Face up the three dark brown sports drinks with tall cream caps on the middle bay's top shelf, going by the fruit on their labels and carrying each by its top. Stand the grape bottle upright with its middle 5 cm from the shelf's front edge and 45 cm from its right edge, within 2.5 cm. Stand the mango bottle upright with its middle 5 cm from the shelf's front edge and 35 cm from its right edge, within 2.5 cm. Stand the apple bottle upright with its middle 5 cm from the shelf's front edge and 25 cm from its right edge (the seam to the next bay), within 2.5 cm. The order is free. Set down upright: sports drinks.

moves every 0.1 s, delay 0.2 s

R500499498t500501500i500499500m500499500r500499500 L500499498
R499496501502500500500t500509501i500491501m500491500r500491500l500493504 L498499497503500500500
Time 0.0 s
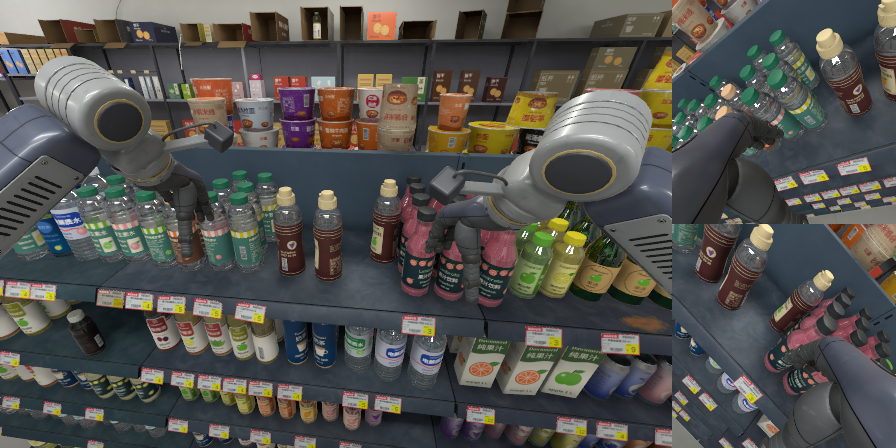C528 R542566334500600500486500599096t515488623i521606624m504606625r487607622l472604602e609558290 L440559352500600500514500401096t515512623i521394624m504394625r487393622l472396602e393550282

R499492505506500501500t500511501i500487501m500488500r500488500l500491505 L494500497508500501500
R497485513508500501500t500515501i500486501m500488500r500488500l501491504e493504510 L486500496510500502500
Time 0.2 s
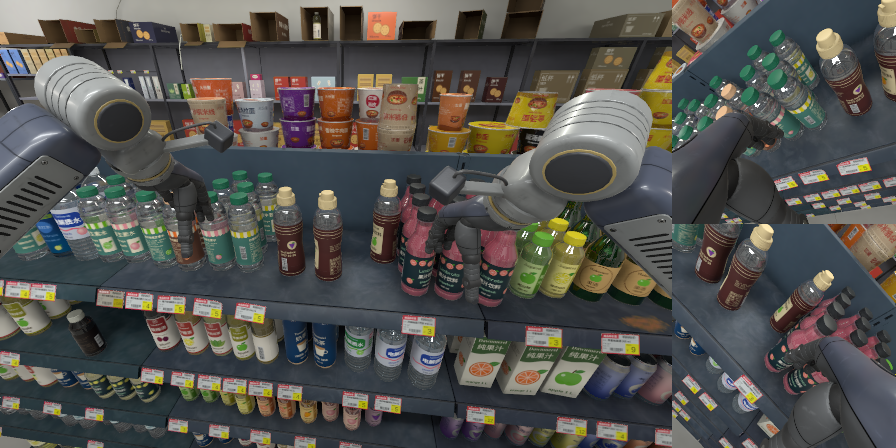C528 R542565335500600501486499599096t515491624i521603625m504604625r487604622l472603603e608557290 L440559351500600502514502401096t515512623i521394624m504394625r487393622l472396602e392550282

R496477524508500501500t500505500i500498500l501495502e487502517 L478500494511500502500
R494473533507500501500t500513501i500494501r500494500l500495502e480502524 L471500494510500501500
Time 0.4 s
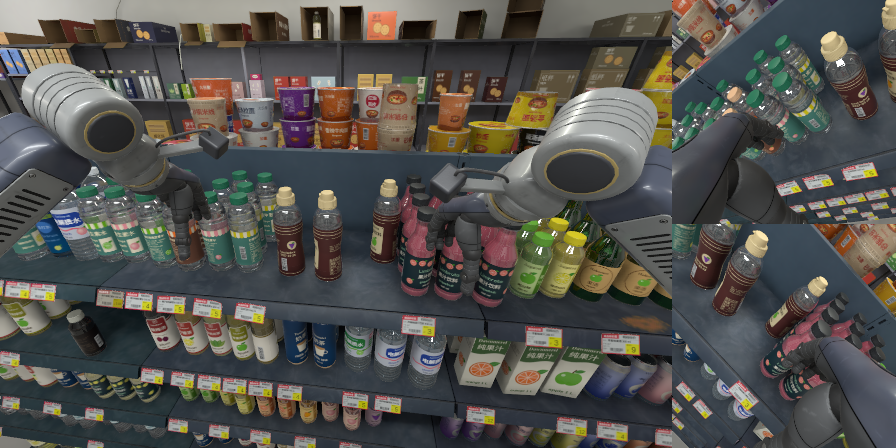C528 R542562338499600507486493599080t515499624i521593626m504595625r488595622l472596607e607558291 L437559351498600509514509401096t515512623i521394624m504394625r487393622l472396602e389552279

R493473538506500501500t500504500i500497500m500496500r500497500l500496502e475499526 L468500495507500500500
R492477540i500497500m500495500r500496500e476497523 L468500496504500500500
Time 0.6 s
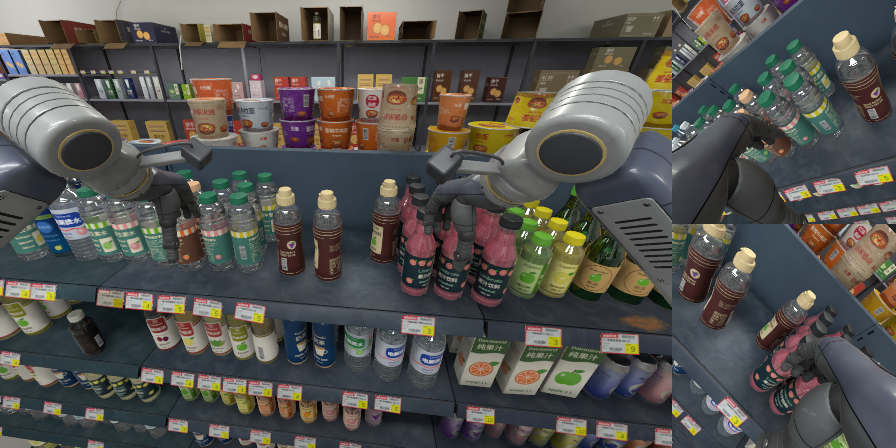C528 R541556346498599512486488598074t515503625i521592626m504592625r488592622l472594607e603558296 L431559351497598517514517403096t515512623i521394624m504394625r487393622l472396602e384556275

R493482541502500500500i500499499 L471500496
R495489541t500513499i500496500m500497500 L478499496
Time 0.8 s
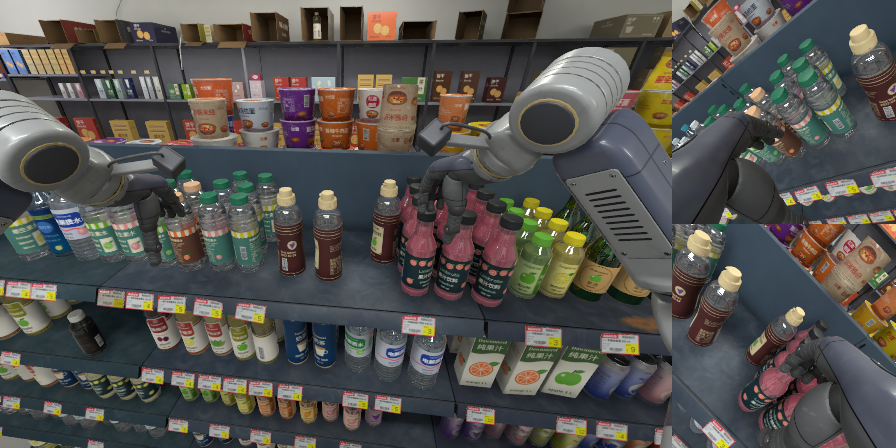C528 R539551355498599514486485598067t515507625i521588626m504590625r488590622l472591609e598557301 L425559350497598520514521403096t515512623i521394624m504394625r487393622l472396602e381559270

R496495540t501528496i500487499m500494499 L487499496
R496498540t500497500i500501500m500500499 L495499497
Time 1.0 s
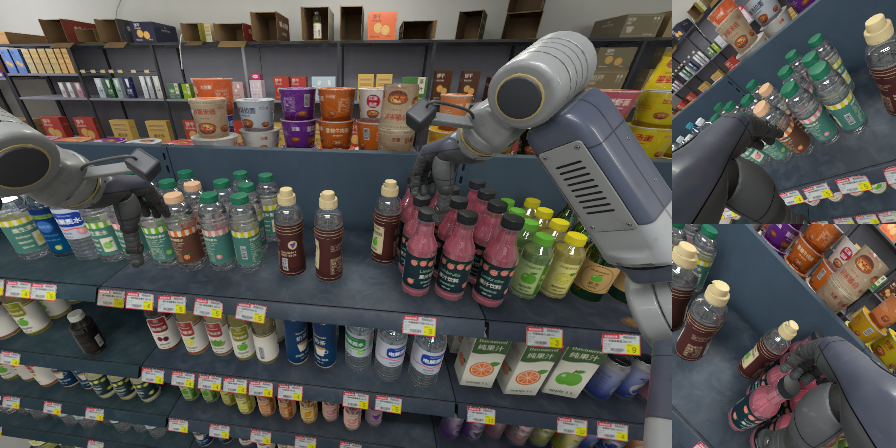C528 R538548364498599515486485598064t515509625i521587625m504588625r488588622l472590609e594555304 L419559350498598521514521403096t515512623i521394624m504394625r487393622l472396602e380560267

R495500541i500504500m500502500e481494511
R494500542m500503501e476496513
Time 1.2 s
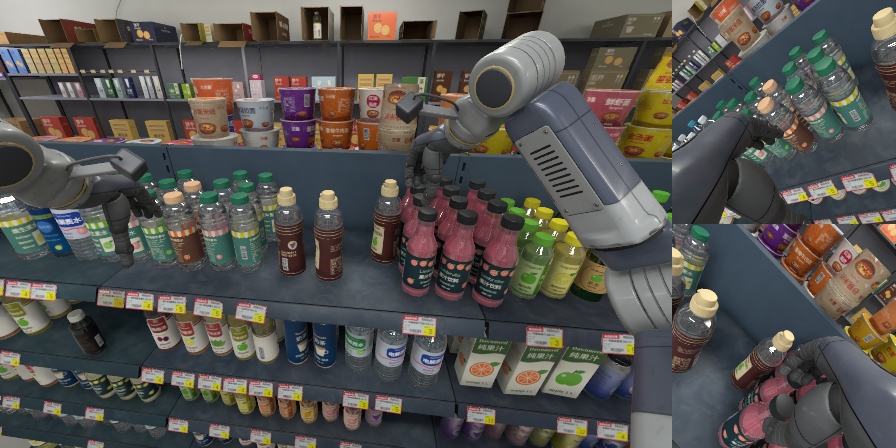C528 R537548373498599515486485598043t516524623i521580625m504584625r488588622l473590609e590554307 L418559349497598521514521403096t515512623i521394624m504394625r487393622l472396602e379561266

R494499541
R494500541
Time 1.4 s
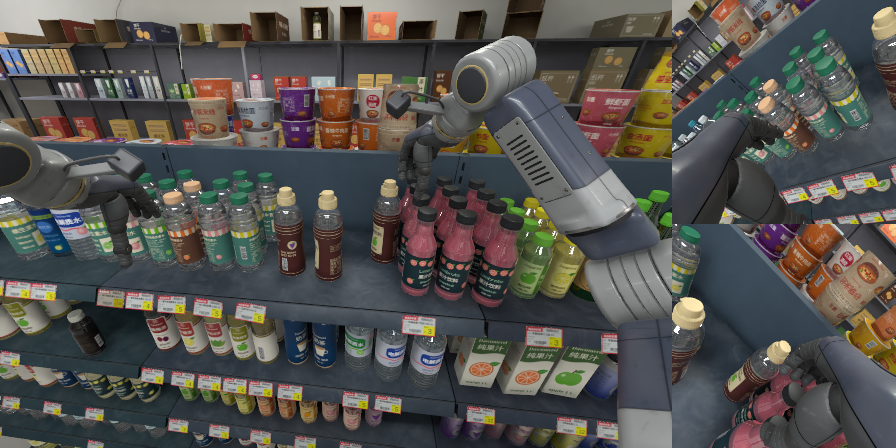C528 R536548383498599515486485598064t515508625i521587626m504588625r488588622l473590609e584553310 L418559349497598521514521403096t515512623i521394624m504394625r487393622l472396602e379561266

R494501541
R495501538
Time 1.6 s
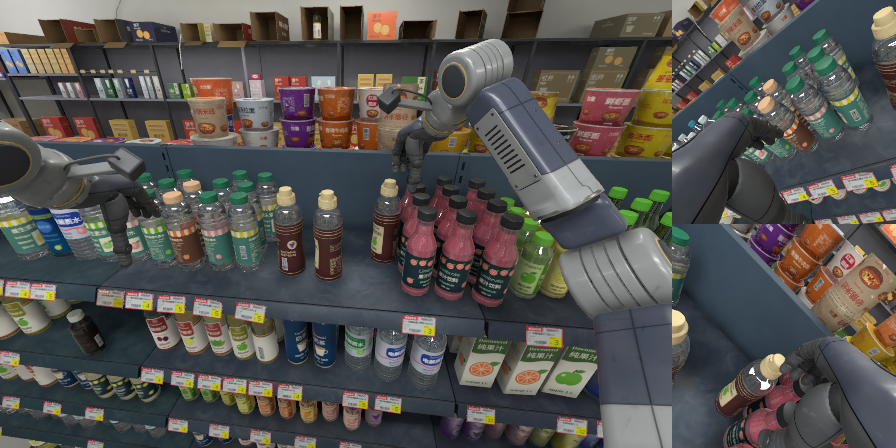C528 R534548392498599515486485598066t515506625i521587626m504588626r488588622l473590609e578551313 L418559349497598521514521403096t515512623i521394624m504394625r487393622l472396602e379561266

R495501535
R497501527
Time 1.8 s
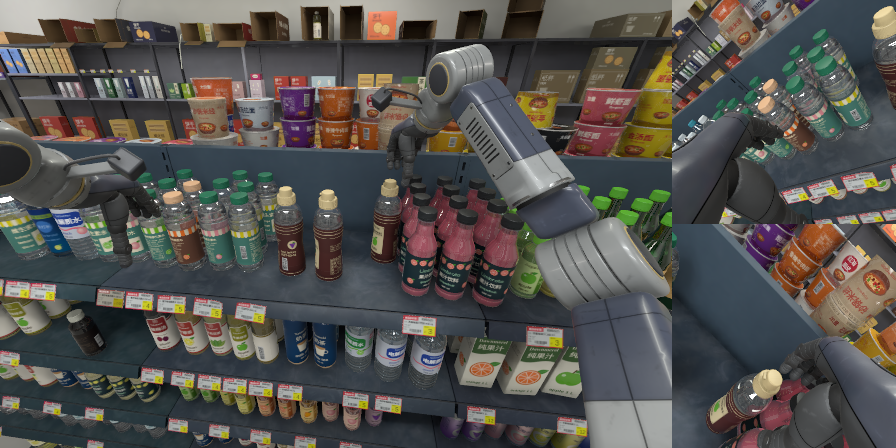C528 R533548401498599514486485598066t515506625i521587626m504587626r488588622l473590609e571549315 L418559349497598520514521403096t515512623i521394624m504394625r487393622l472396602e379561266

R498500516
R500500507
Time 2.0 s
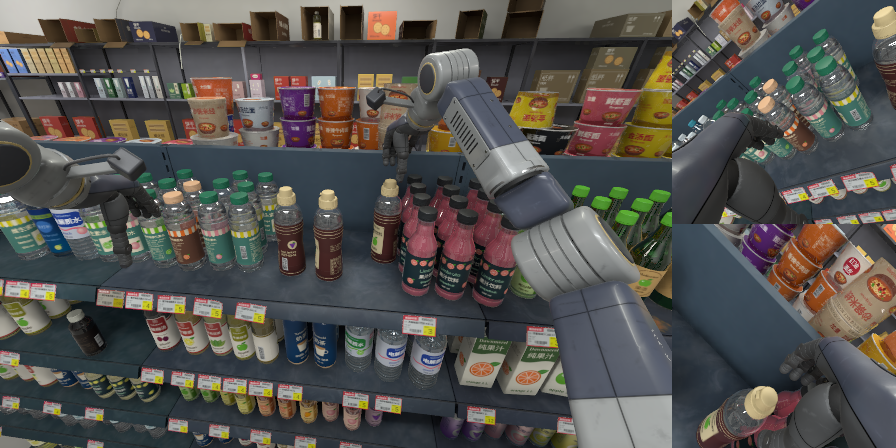C528 R532549408498599515486485598066t515506625i521587626m504587626r488588622l473590609e564546316 L418559349497598521514521403096t515512623i521394624m504394625r487393622l472396602e379561266

L501499498
R502500499
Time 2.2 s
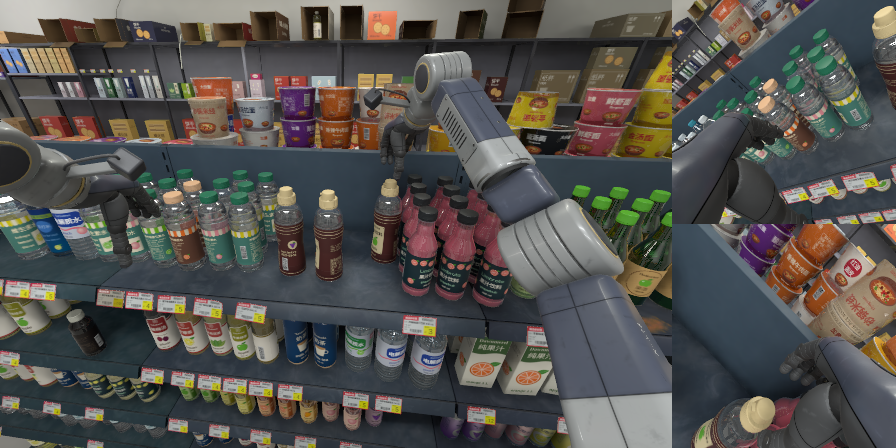C528 R532549410498599515486485598066t515506625i521587626m504587626r488588622l473590609e562545316 L418559349497598520514521403096t515512623i521394624m504394625r487393622l472396602e379561266

hold
hold
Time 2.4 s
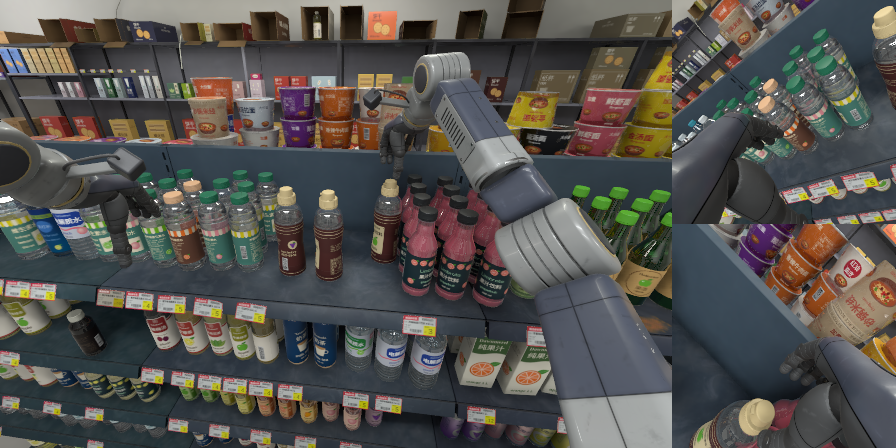C528 R532549410498599515486485598066t515506625i521587626m504587626r488588622l473590609e562545316 L418559349497598521514521403096t515512623i521394624m504394625r487393622l472396602e379561266

hold
R500499497
R501499496 L501499497
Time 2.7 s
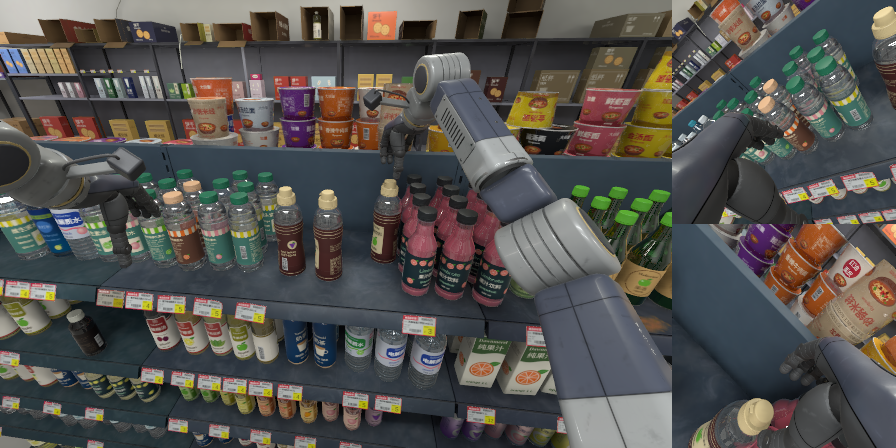C528 R532549410498599515486484598066t515506625i521587626m504587626r488588622l473590609e562545316 L418559349497598521514521403096t515512623i521394624m504394625r487393622l472396602e379561266

hold
hold
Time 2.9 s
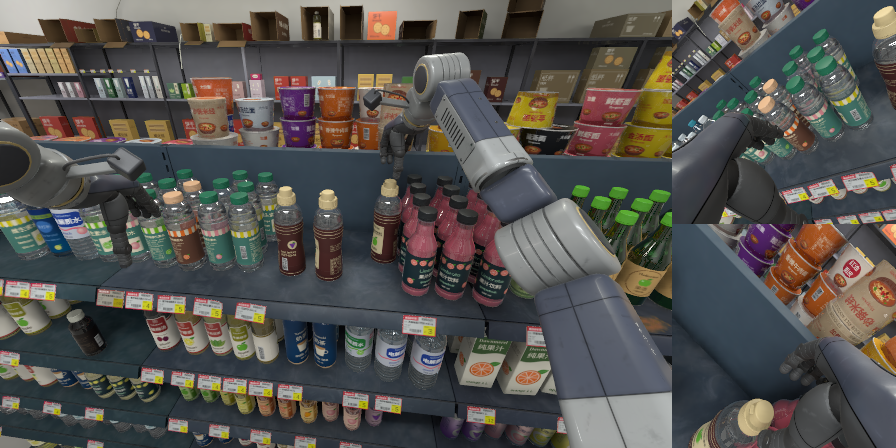C528 R532549410498599515486484598066t515506625i521587626m504587626r488588622l473590609e562546316 L418559349497598520514521403096t515512623i521394624m504394625r487393622l472396602e379561266

hold
hold
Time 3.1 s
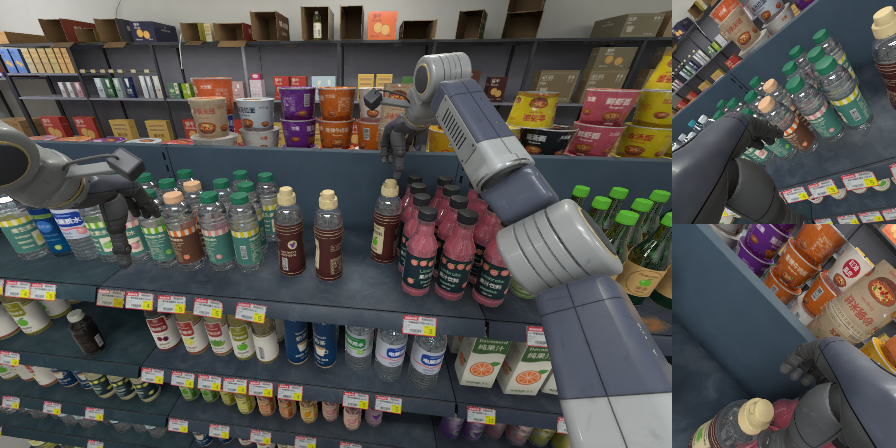C528 R532549410498599516486484598066t515506625i521587626m504587626r488588622l473590609e562546316 L418559349497598521514521403096t515512623i521394624m504394625r487393622l472396602e379561266

R500510497t500505500i500496500m500495500r500495500l500496500
R500520497499500500500
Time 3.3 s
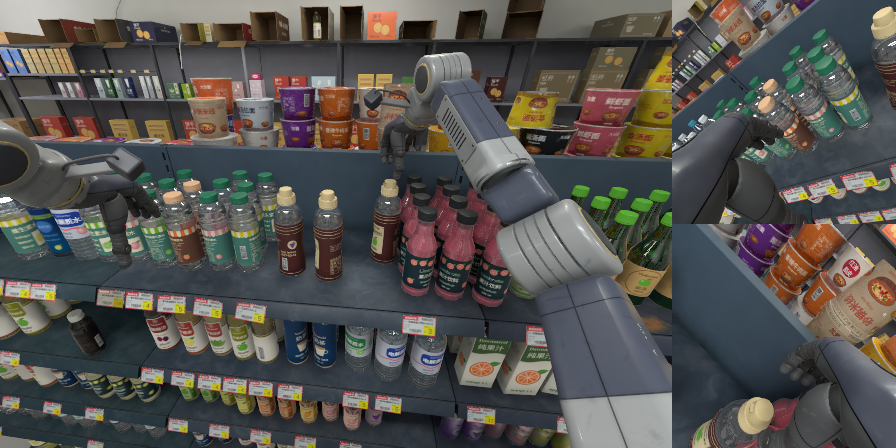C528 R532549410498599515486484598066t515506625i521587626m504587626r488588622l473590609e562546316 L418559349497598521514521403096t515512623i521394624m504394625r487393622l472396602e379561266

R502527498t500505500i500496500m500495500r500495500l500496500
R502528498t500504500i500496500m500495500r500495500l500495500e512518502
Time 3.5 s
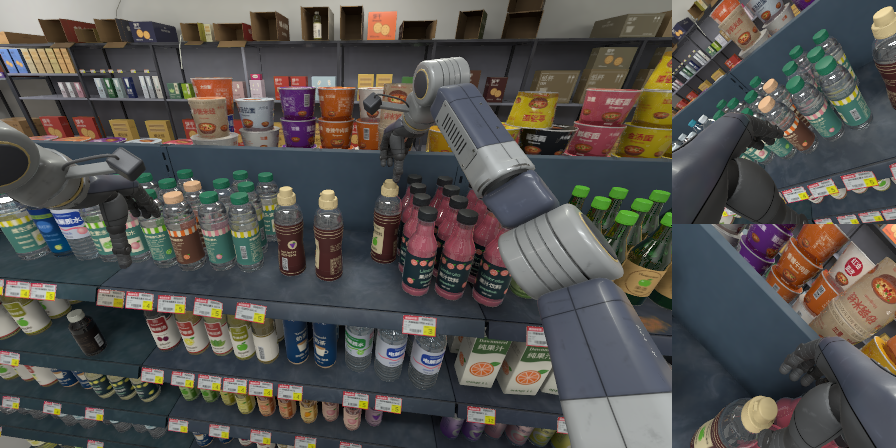C528 R532553410498599515486485598060t515509625i521585626m504584626r488584622l473586609e565549317 L418559349497598521514521403096t515512623i521394624m504394625r487393622l472396602e379561266

R501522498499500500500t500504500i500495500m500495500r500495500l500495500
R501513498t500504500i500495500m500495500r500495500l500495500
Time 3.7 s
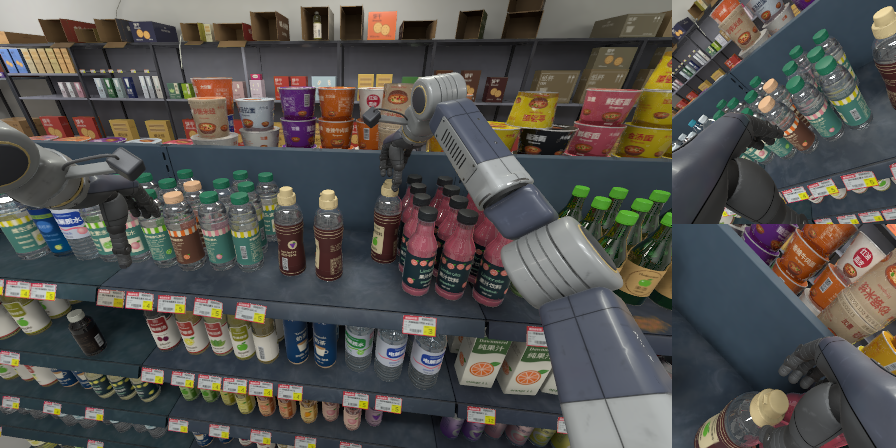C528 R532560409498599514486485598056t515511625i521583626m504582626r488582622l473584609e568554317 L418559349497598520514521403096t515512623i521394624m504394625r487393622l472396602e379561266

R500506497t500504500i500495500m500494500r500495500l500495500
Rt500504500i500495500m500494500r500495500l500495500
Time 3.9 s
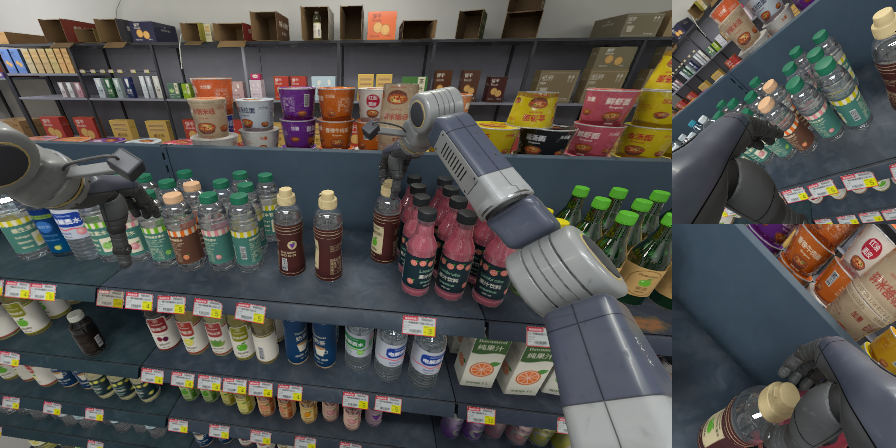C528 R532563409498599514486486598050t515514625i521579626m504578626r488579622l473581609e569556317 L418559349497598520514521403096t515512623i521394624m504394625r487393622l472396602e379561266

Rt500504500i500494500m500494500r500495500l500495500
Rt500504500i500494500m500494500r500495500l500495500
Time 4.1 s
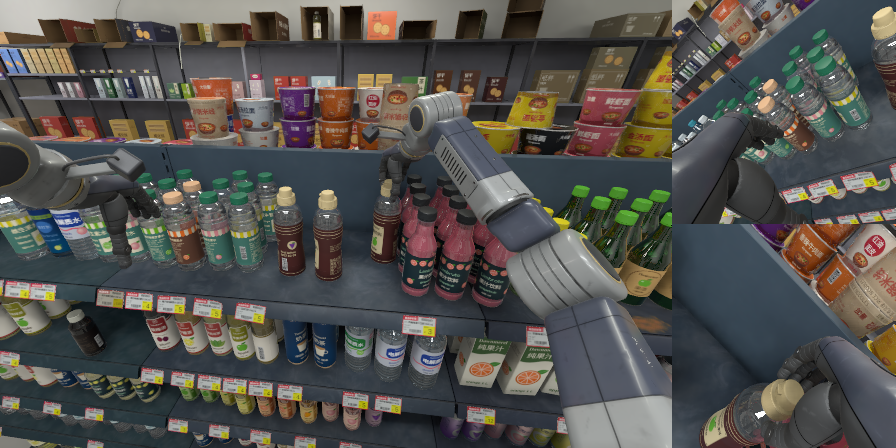C528 R532564409498599514486486598044t515516625i521576626m504574626r488576622l473577609e569556317 L418559349497598521514521403096t515512623i521394624m504394625r487393622l472396602e379561266

Rt500504500i500494500m500499500r500495500l500495500
Rt500505500i500494500r500495500l500495500
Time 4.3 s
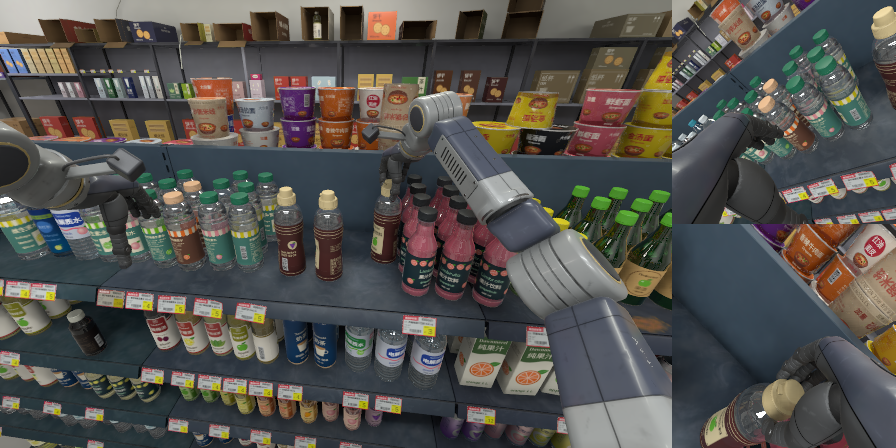C528 R532564409498599514486486598039t515518625i521573626m504572626r488573622l473575609e569556317 L418559349497598521514521403096t515512623i521394624m504394625r487393622l472396602e379561266

Rt500506499i500497499m500497499r500494500l500494500
Rt501514497i500493498m500494498
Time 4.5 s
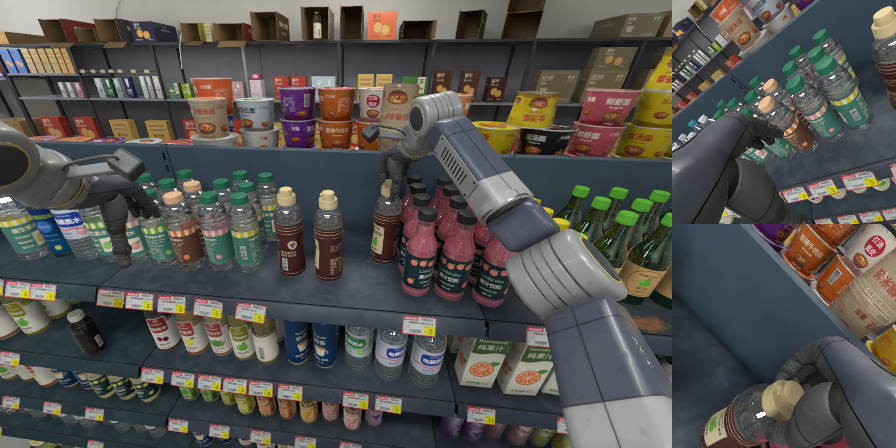C528 R532564409498599514486486598038t515519625i521571626m504572626r488570622l472571609e569556317 L418559349497598520514521403096t515512623i521394624m504394625r487393622l472396602e379561266

Rt501517496i500491497m500493498
hold
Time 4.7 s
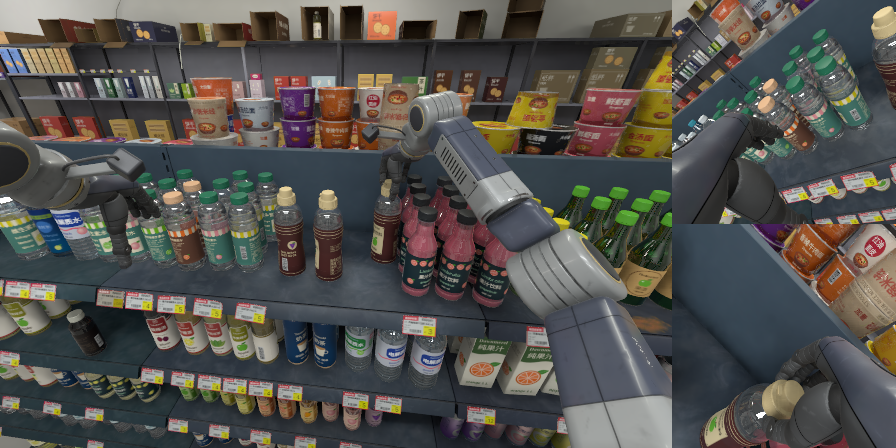C528 R532564409498599514486486598036t515520624i521571626m504571626r488566622l472568609e569556317 L418559349497598520514521403096t515512623i521394624m504394625r487393622l472396602e379561266

Rt501517496i499489498m500492498r500498500l500499500
Rt501517496
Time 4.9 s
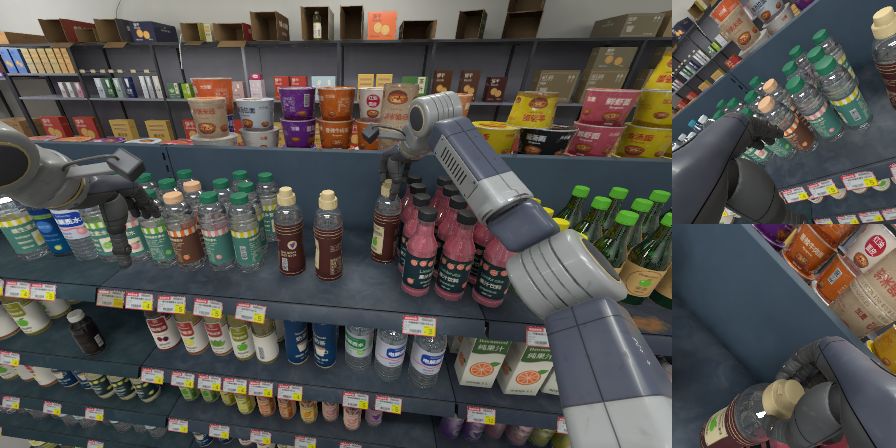C528 R532564409498599514486486598035t515521624i522571625m504571626r488565622l472567609e569556317 L418559349497598520514521403096t515512623i521394624m504394625r487393622l472396602e379561266

Rt501518496i499488498l500499500
Rm501492498
